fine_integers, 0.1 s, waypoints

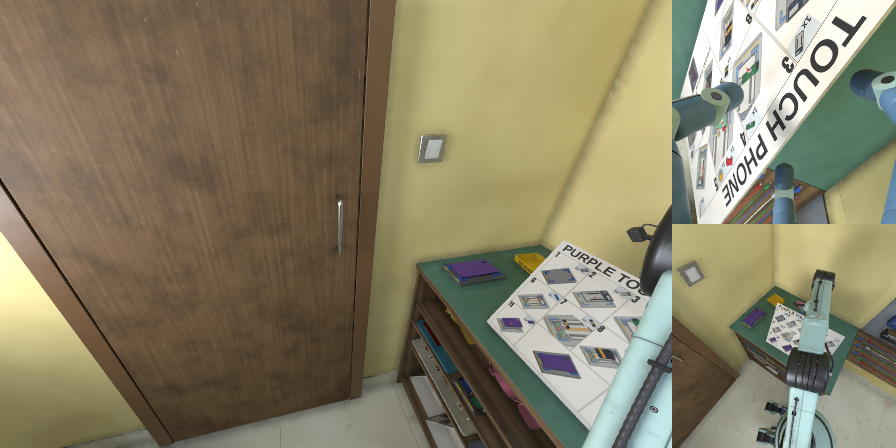R 15 -569 252, 0 0 -100, -31 -95 0, 91, tips 0 -41 146, 52 30 146, -52 30 146. Base. Head -33 29. Camera 61 161 620, 74 -47 -48, -54 -84 0
1451,-56879,25224,31006,-4961,-31,9135,0,-4134,14645,5160,3031,14637,-5160,3032,14638,0,0,0,-5696,5042

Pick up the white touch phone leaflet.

1451,-56879,24524,31039,-4876,8,9156,0,-4142,14642,5227,3055,14634,-5227,3055,14634,28,-17,5,-5696,5042
